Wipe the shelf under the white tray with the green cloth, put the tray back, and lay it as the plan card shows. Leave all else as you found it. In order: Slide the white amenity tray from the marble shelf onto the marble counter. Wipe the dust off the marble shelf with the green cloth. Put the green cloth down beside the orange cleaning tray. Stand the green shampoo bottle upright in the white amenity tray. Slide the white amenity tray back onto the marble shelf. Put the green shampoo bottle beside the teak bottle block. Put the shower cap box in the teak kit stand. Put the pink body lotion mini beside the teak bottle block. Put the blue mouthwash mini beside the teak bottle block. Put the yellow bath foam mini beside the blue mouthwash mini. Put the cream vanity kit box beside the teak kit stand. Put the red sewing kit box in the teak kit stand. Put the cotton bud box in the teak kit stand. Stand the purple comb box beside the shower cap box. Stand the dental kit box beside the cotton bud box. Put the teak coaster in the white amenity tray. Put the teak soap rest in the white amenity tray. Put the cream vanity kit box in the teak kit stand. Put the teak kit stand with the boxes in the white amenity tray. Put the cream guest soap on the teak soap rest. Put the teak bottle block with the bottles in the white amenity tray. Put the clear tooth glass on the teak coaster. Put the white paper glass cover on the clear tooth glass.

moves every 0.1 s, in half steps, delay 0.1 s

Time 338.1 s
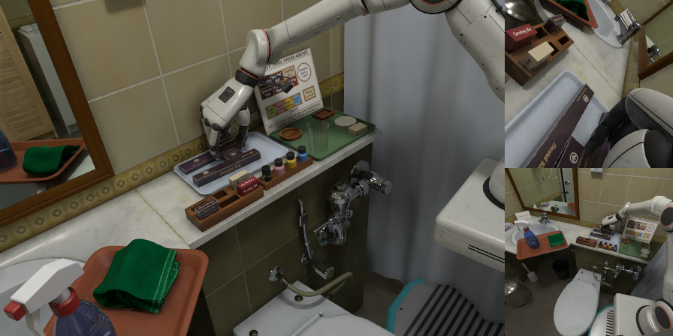C534 R470640485487598516421500438026t522533676i522598678m509561594r486558584l470558576e588541454

R503486500t501511498m500501496r499501496l500501497
R503468500
R503450495505502503500
R507442483514504509500m500502498r500502499l500501499
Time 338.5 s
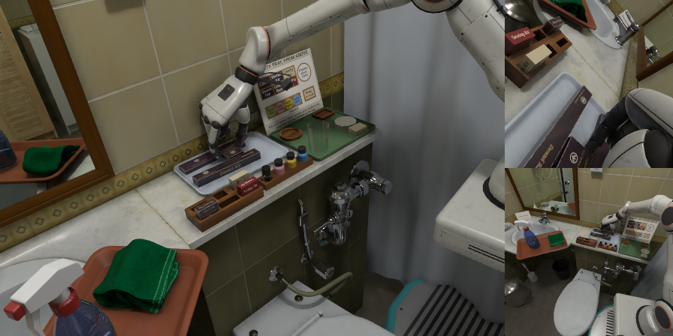C534 R470635485487598517421500439027t522533676i522599678m509562590r486558581l469559573e590538452

R507442469522506515500
R509450457526506520500
R510460451529506520500r499502499
R511466447530506521500
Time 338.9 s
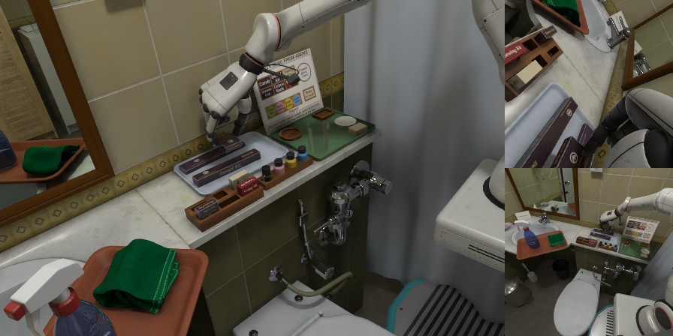C534 R471624478476591533419499442027t522533676i522599678m509564589r486560580l469560572e602528441

R510472445530506521500
R510478442530506521500
R509480441529504523500
R512484441529502523500
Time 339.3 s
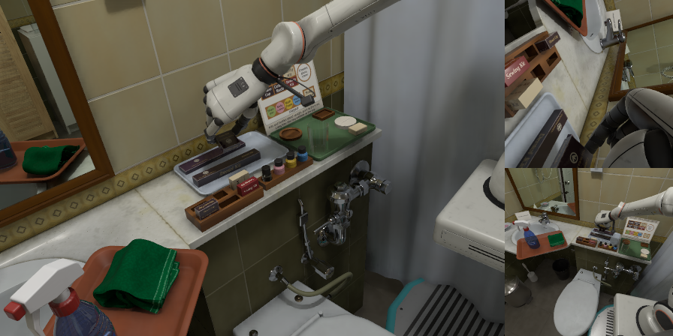C534 R472617466463575555416497446027t522533676i522599678m509564589r485561579l469560572e614522432

R511488444529502523500
R510490442529502523500
R509494441529502523500
R507498442530500521500
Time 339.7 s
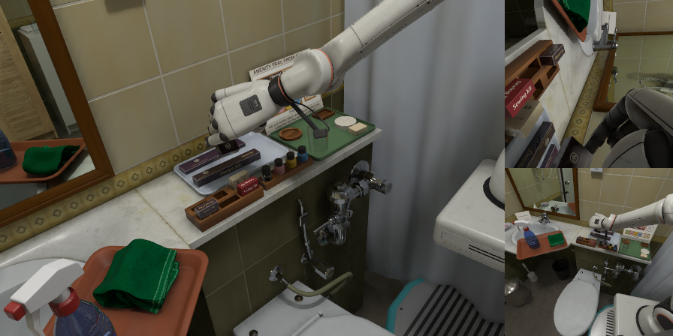C534 R474614455454557568415494447027t522533676i522599678m509564589r485561579l469560572e618521427

R507502445530500521500
R507504445530498521500
R507506445533498522500
R506510446531498520500
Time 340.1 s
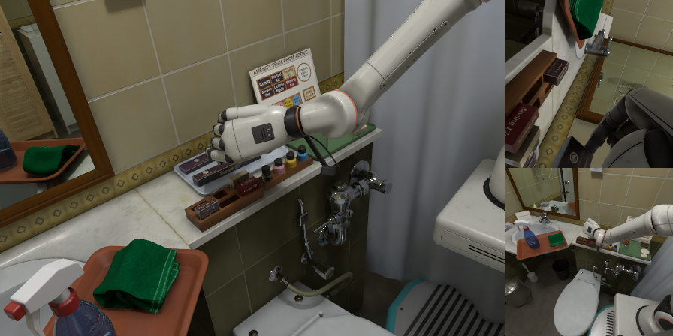C534 R475613444445533577417492445027t522533676i522599678m509564589r485561579l469560572e613522422

R506516449531498520500
R505518452533496519500
R505524455534496517500
R502530458533498516500
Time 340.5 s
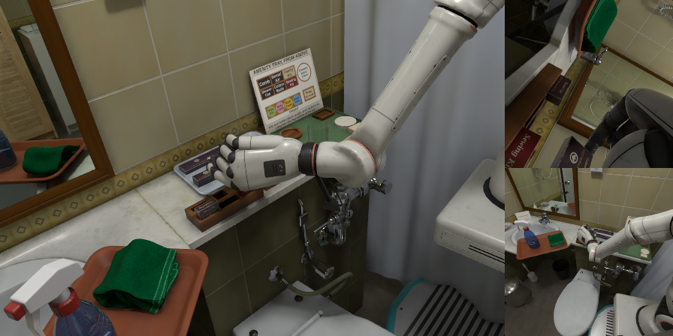C534 R476615432441506580420493441027t522533676i522599678m509564589r485561579l469560572e601528416

R502538463532498514500
R503544470531496510500
R502546482522498507500
R500544492514500504500
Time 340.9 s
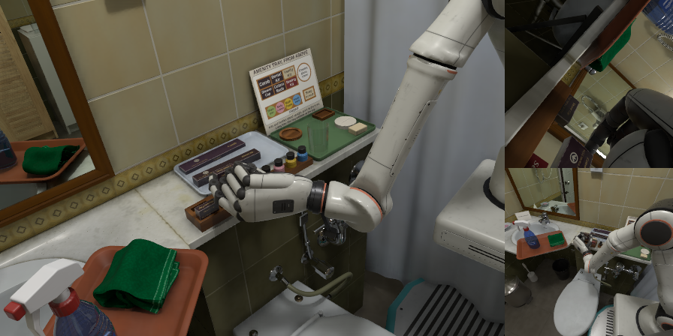C534 R477623424439482577422499438027t522533676i522599678m509564589r485561579l469560572e587538409

R500534497
hold
R501502501
hold
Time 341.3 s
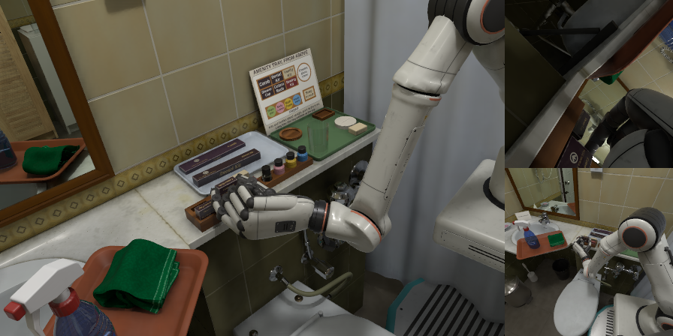C534 R477627424439479577422500438027t522533676i522599678m509564589r485561579l469560572e583541408

hold
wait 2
R501498501500498500500
R501498501499496499500
hold
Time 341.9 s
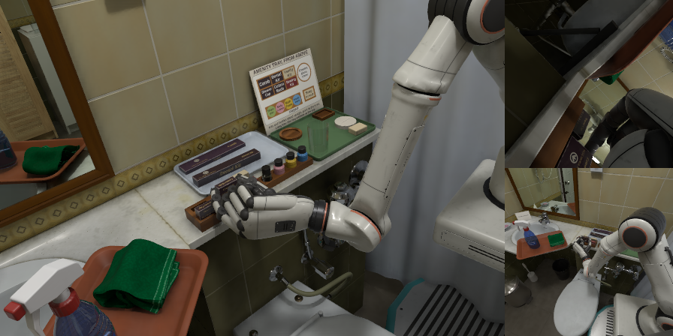C534 R477628424439479576422500437027t522533676i522599678m509564589r485561579l469560572e583541408

R501498501497498500500
R501502501
R501506501
R503508500
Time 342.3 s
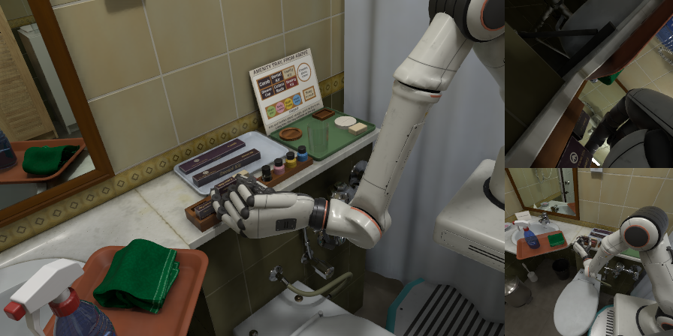C534 R476628424437481576423500436027t522533676i522599678m509564589r485561579l469560572e583541409

R503506500
R503506500
R501506501
R501504501
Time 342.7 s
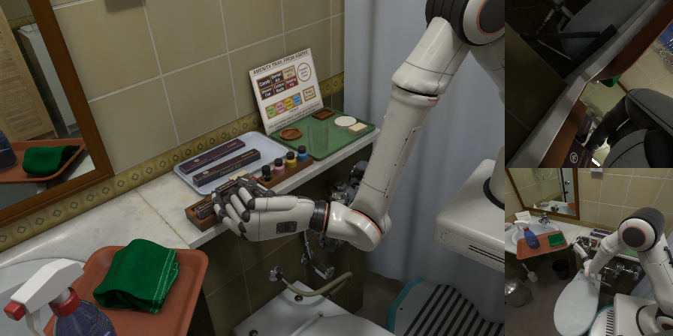C534 R477630424437481576423500436027t522533676i522599678m509564589r485561579l469560572e582542408

hold
hold
Rt502508499i501492499
Rt500503500i500497500
Rt500499500i500501500
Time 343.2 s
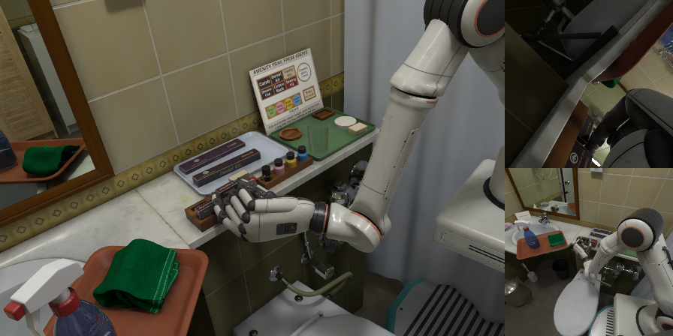C534 R477630424437481576423500436028t521533676i522599678m509564589r485561579l469560572e581542408

Rt500499500
Rt500498500i500502500
Rt500498500i500502500
Rt500494500i500507500m500499503r500499502l500499502
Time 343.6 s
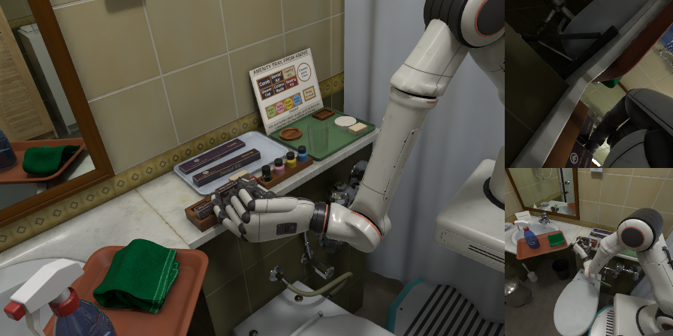C534 R477630424437481576423500436031t521531676i521601678m509564589r485561579l469560572e581542408

Rt501493500i500507500m500499508l500500504
Rt501493500i500504500m500499508r500497508l501498505
Rm499500509r500498505l502497508
R501496499t501497500m499499508r501496506
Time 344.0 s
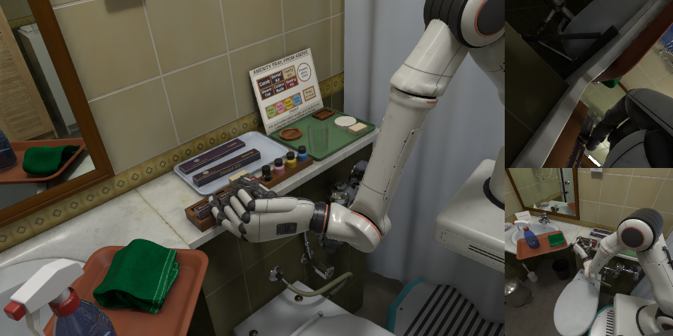C534 R477630424437481576423500436040t521524676i521608678m509563597r485558585l469558577e581542408

R509482492m500499507r501498505l501499505
R513466491m500500503
R510452508492500494500t500503501m500500502r500500503l500500502
R501450534482500486500t500504500r499501502
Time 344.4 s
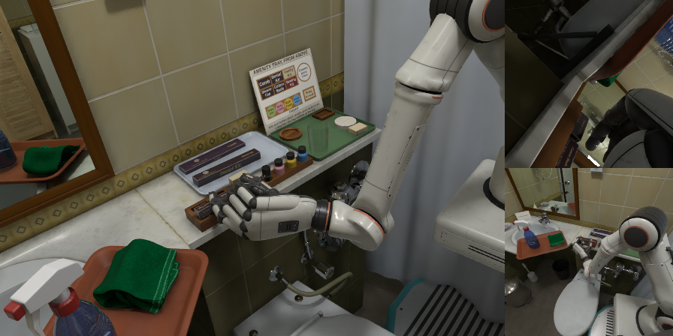C534 R478626423437482576423500436042t522522676i521608678m509562604r487556591l470556584e588537409

R491458562475500482500r499501502
R483474583473500479500
R477484594471500477500
R473490599469500477500
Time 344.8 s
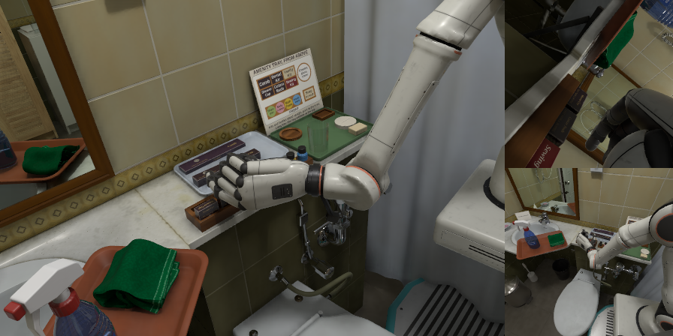C534 R474620439437507577422500437038t522526676i521608678m509562605r486557593l469556584e601527420

R470494602469500477500
R470500602469498477500
R470504602469498477500
R473508599470500479500
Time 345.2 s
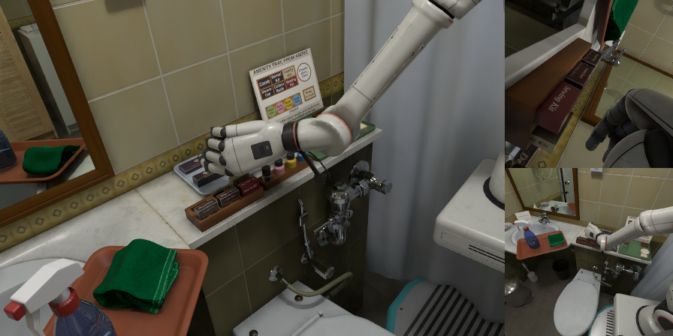C534 R468621458440531574423500437038t522526676i521608678m509562605r486557593l469556584e606525429

R479510584475500482500
R482512564482500486500
R484510554485500489500
R484512552485500489500
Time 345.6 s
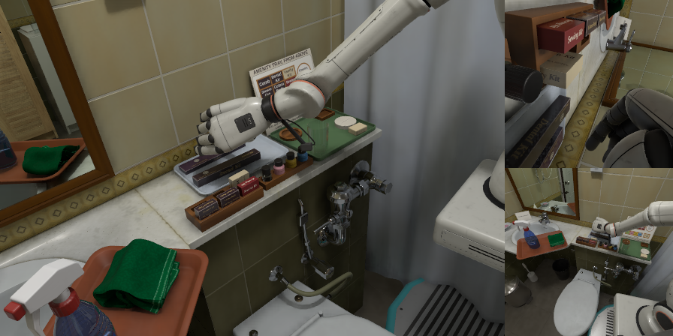C534 R463625474445549567423500437038t522526676i521608678m509562605r486557593l469556584e602527435

R486516547486502491500
R488520540488500492500
R488520538489500494500
R491524532492500494500
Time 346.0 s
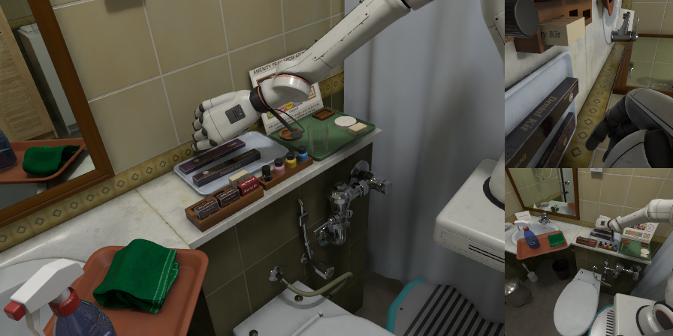C534 R459630484450560562422500437038t522526676i521608678m509562605r486557593l469556584e597531441

R493528519
R497518508
hold
hold
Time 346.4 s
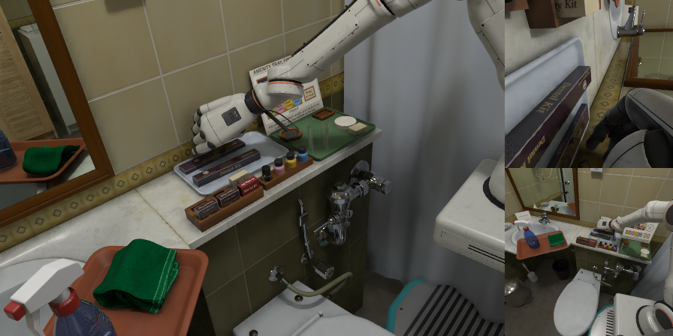C534 R457635488451562561422500437038t522526676i521608678m509562605r486557593l469556584e594533443

R503498500
hold
R506506500
R507512499497502500500
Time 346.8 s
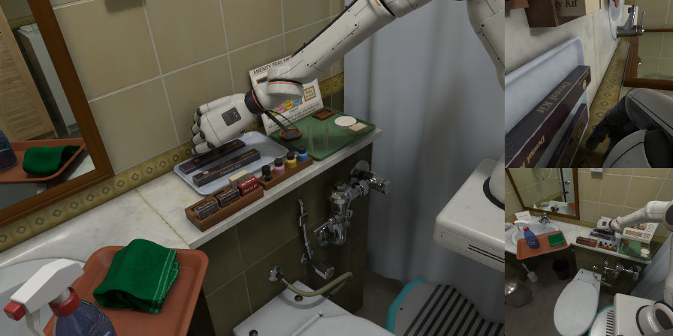C534 R458636487451563561422500437038t522526676i521608678m509562605r486557593l469556584e594533443

R506514500
R504512499
R509508492
R514500482
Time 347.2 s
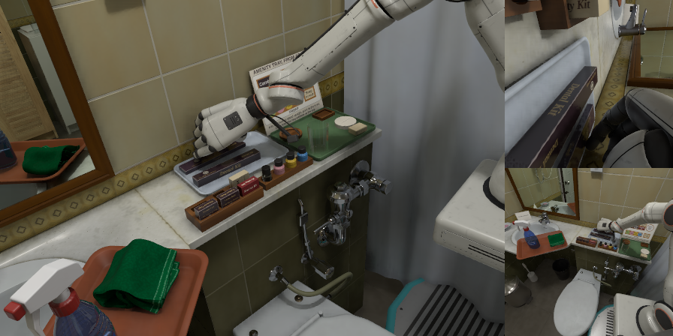C534 R459638487451563561422499438038t521526676i521608678m509562605r486557593l469556584e593534443

R518500478
R519500480
R519500480
R518498478
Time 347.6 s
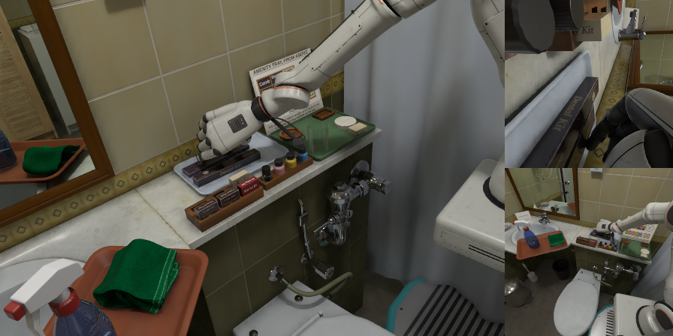C534 R462638482451563561422499438038t520526676i521608678m509562605r486557593l469556584e596532441

R514486485
R509472492t502499501
R512474484t501500500
R520488469
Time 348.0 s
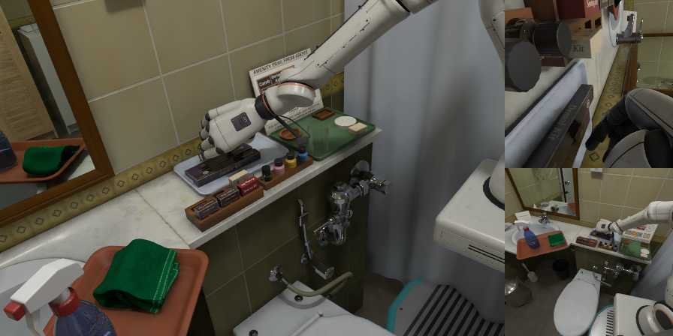C534 R465635478451563560422499438038t522525677i521608678m509562605r486557593l469556584e599529439

R522496462t499500500
R522498462t499500500
R522498462
R523498463
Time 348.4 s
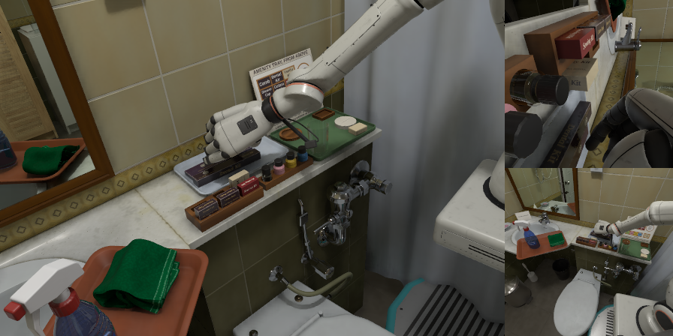C534 R469635471451563561422499438038t521525677i521608678m509562605r486557593l469556584e603527435

R515502475
R508508490
R509506489
R518500478
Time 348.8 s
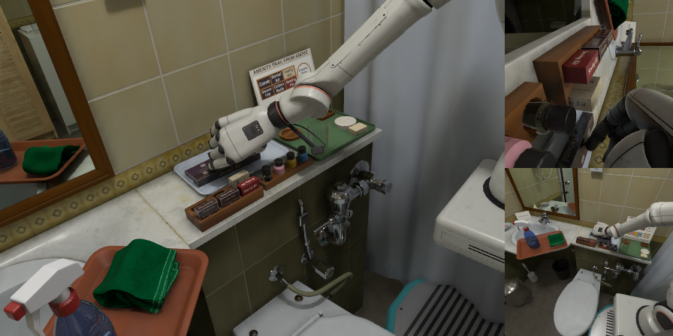C534 R471635467451563561422499438038t521526677i521608678m509562605r486557593l469556584e605526434

R518488481
R510474493
R504476499
R501488499
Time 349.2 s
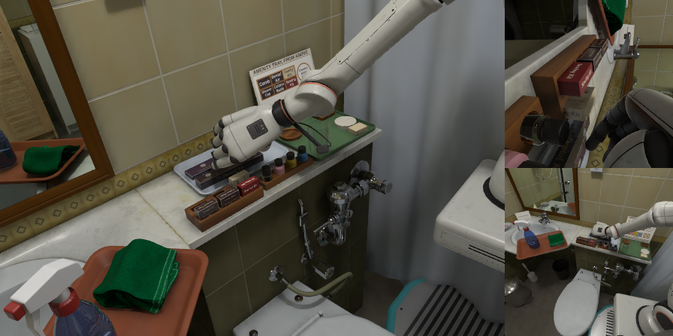C534 R474632464451563561422499438038t521526677i521608678m509562605r486557593l469556584e609524432

hold
hold
R501482501499502501500t500503500i500497500
R500466503496504501500t500506500i500494500
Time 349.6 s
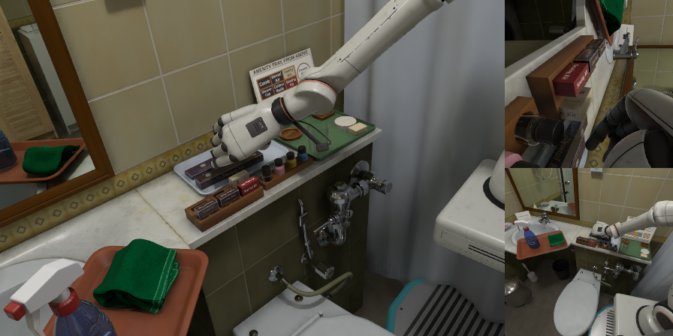C534 R473631464452563561421499438037t521526677i521607678m509562605r486557593l469556584e609524432

R498464504489510499500
R497472508482516498500t500502500i500497500
R492480510476520497500t500505499i500494499m500500498r500501499l501500499
R491482514475524499500t500501500i500498500m500501500r500500501l501499500
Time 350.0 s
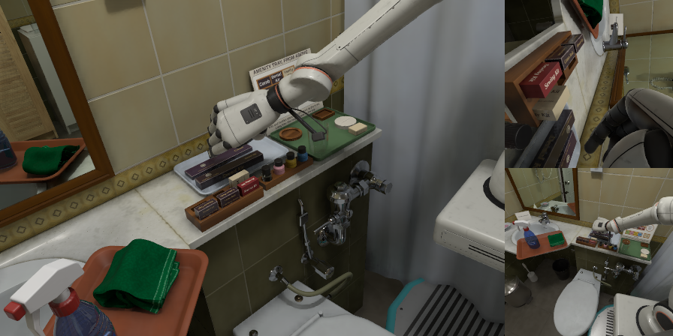C534 R472625465459571557415493447029t521532676i522601678m509562605r486557593l470556584e611523432

R491486514475526496500t500504499i500495499m500500499r500500499l501500499
R492486512475526496500t500499500i499501500m500500501r500500501l500500501
R492488512477524499500m500500501
R492488515480526499500t500498501
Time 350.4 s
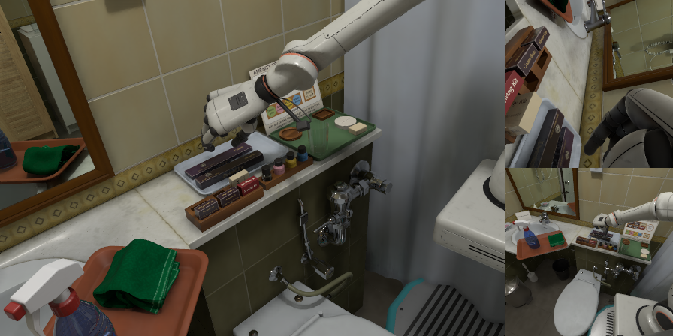C534 R471624467471583548407487467027t521533676i521600678m509562605r486557594l470556585e609524433

R492490515480528499500
R491492516480528499500
R492492515480528499500
R492494515480530499500
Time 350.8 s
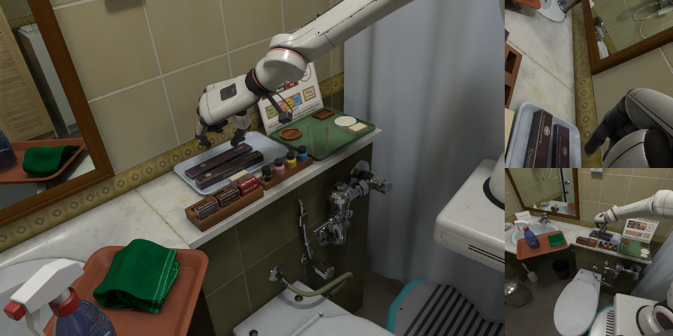C534 R469623470483590539402486490028t521532677i521601678m509562605r486557594l469556585e605526433

R492496515480530499500
R492496515483530499500
R494498514483530499500
R492498512484530501500
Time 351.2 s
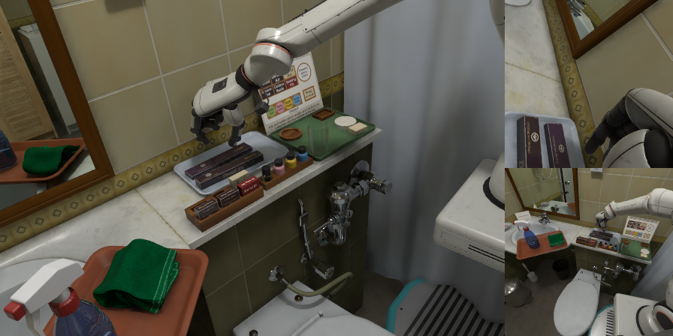C534 R467624472493596526402488518028t521532677i521601678m509562605r486557594l469556585e601528434

R492500512484532501500
R492500512486532502500
R495502512487532501500
R495504512487532501500
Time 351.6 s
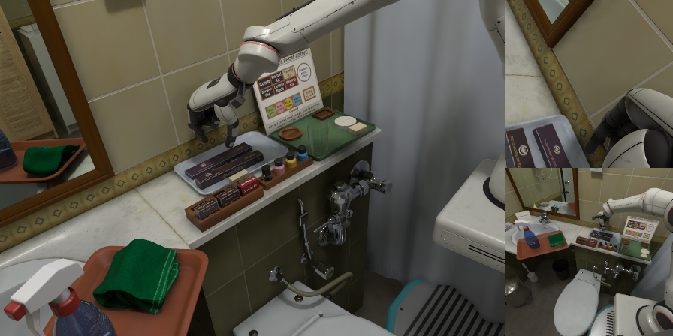C534 R465624474497599517409491540028t521532677i521601678m509562605r486557594l469556585e596530435

R494504511489534502500
R494506511490534504500
R495508510490532504500
R497512508490532501500
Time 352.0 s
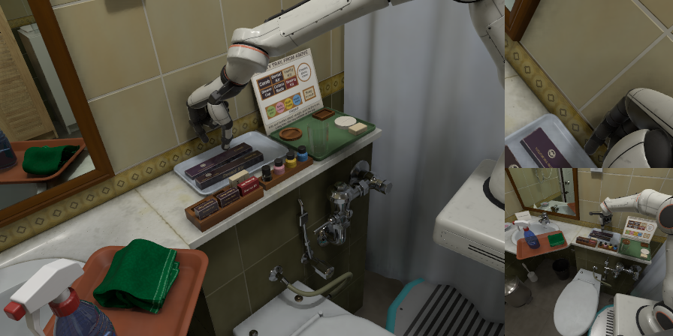C534 R464627477498600506424495565028t521532677i521601678m509562605r486557594l469556585e591533436

R497512508493530501500
R497514508494526503500
R500520506496520501500
R501522501497512500500
